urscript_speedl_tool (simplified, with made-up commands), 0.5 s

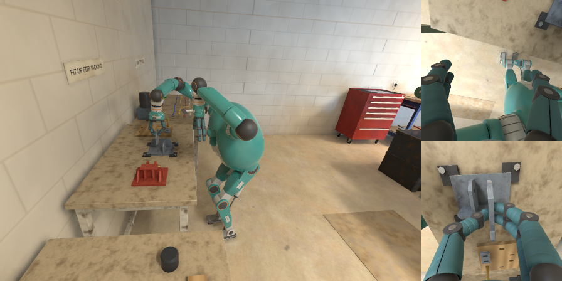R -307 496 1112, -6 100 0, -99 -6 -11, 1, tips 0 -10 145, 12 9 146, -12 8 147. L -45 395 922, 0 100 0, -31 0 95, 126, tips 0 75 145, 12 -74 147, -12 -74 147. Base. Camera 619, 2 43 90, 100 -5 0

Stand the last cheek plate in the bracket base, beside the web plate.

right: speedl(in_tool([0.001, -0.002, 0.024, 0.00, 0.00, 0.00]), a=5)
right: rq_move(255)
right: set_thumb([0.000, 0.000, 0.000])
right: set_index([0.000, 0.000, 0.000])
right: set_middle([0.000, 0.000, 0.000])
left: speedl(in_tool([0.000, 0.000, 0.000, 0.00, 0.00, 0.00]), a=5)
left: rq_move(0)
left: set_thumb([0.000, 0.000, 0.000])
left: set_index([0.000, 0.000, 0.000])
left: set_middle([0.000, 0.000, 0.000])
set_base([0.000, 0.000, 0.000])
